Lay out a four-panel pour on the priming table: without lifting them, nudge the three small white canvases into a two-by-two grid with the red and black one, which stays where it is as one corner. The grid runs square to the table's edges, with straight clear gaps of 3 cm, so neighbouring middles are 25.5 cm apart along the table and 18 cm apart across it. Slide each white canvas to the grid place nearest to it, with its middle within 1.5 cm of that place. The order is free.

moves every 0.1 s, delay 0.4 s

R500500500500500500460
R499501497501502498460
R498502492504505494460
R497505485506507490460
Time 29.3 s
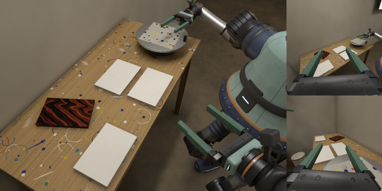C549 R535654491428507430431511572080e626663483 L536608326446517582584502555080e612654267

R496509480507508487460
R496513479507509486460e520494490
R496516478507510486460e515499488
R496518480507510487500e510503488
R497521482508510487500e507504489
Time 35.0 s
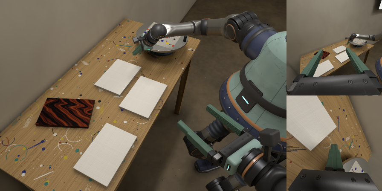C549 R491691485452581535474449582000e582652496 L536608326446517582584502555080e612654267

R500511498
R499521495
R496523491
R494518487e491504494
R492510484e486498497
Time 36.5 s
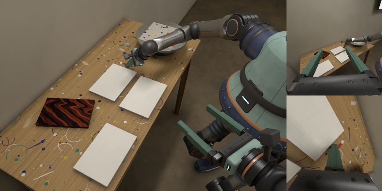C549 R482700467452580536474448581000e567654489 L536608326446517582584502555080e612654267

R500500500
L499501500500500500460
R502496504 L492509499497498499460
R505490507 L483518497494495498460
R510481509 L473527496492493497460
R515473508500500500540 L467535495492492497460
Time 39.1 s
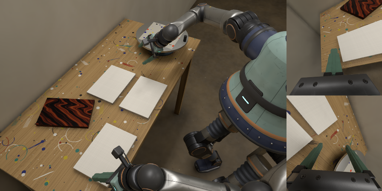C549 R503678467451580535474448581080e576637501 L464684313428567518549531582000e576649297

hold
hold
L500510501
L500520503
R500500500 L502522509
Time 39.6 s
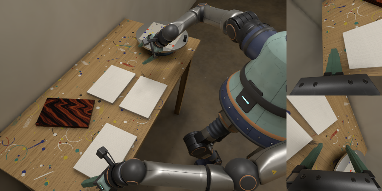C549 R503678467451580535474448581080e576637501 L457690311429570508544536582000e571644304

L505516513
L507509516
L507503515
L507500517
L508500519
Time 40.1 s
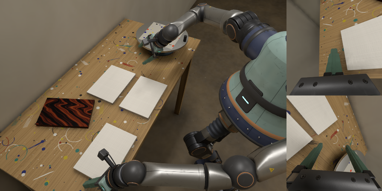C549 R503678467451580535474448581080e576637501 L458697314429570508544536582000e572647307

L509500519
L509500519
L508500519
L508500519
L507500516
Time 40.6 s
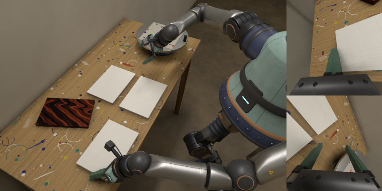C549 R503678467451580535474448581080e576637501 L462699323429569508544536582000e575652306

L505500511e501501499
Le500498498
hold
hold
L500500500
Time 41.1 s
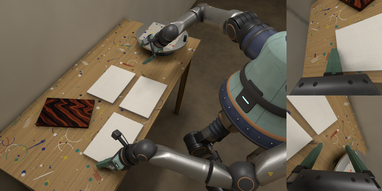C549 R503678467451580535474448581080e576637501 L466699332429570508544536582000e576655306

L500499500
L498494496
L497486490500500500540
L503472487500500500540
L512461487500500500540
L526460490500500500540
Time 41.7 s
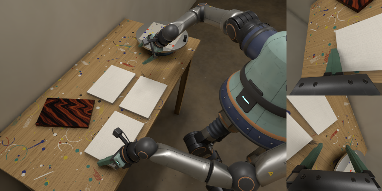C549 R503678467451580535474448581080e576637501 L466698333429570508544536582000e576654306

L537465493500500500540
L536476496500500500540
L527487498500500500540
L515496500500500499535
L506499500
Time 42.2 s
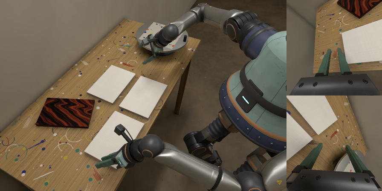C549 R503678467451580535474448581080e576637501 L473681327428569508544536582032e582653293

hold
hold
hold
hold
hold
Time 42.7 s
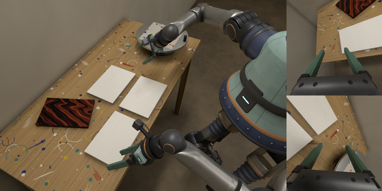C549 R503678467451580535474448581080e576637501 L483676327429570508544536582077e585655288

hold
hold
hold
hold
hold
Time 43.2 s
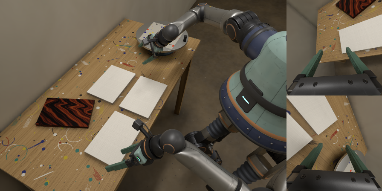C549 R503678467451580535474448581080e576637501 L483676327429570508544536582080e585655288

hold
hold
hold
hold
hold
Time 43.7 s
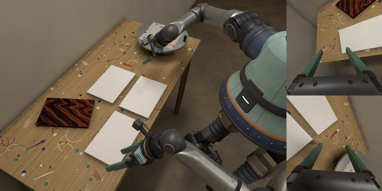C549 R503678467451580535474448581080e576637501 L483676327429570508544536582080e585655288

done
